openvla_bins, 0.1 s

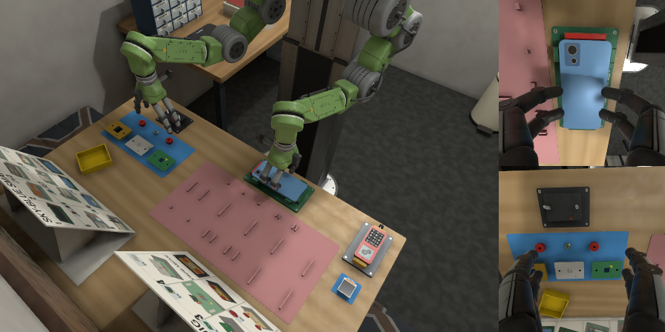R -299 -159 1118, -1 62 79, 79 49 -37, 126, tips 18 -74 147, 18 74 147, -18 74 147, -18 -74 147. L 93 34 1049, -1 62 79, 61 -62 49, 51, tips 18 33 133, 18 -34 133, -18 -34 133, -18 34 133. Base. Camera 889, 1 -62 -79

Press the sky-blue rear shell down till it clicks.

128 128 128 128 128 128 255 128 128 128 128 128 128 128 128 128 128 128 128 128 127 110 128 128 128 143 128 133 132 128 125 130 128 125 130 128 131 130 128 128 128
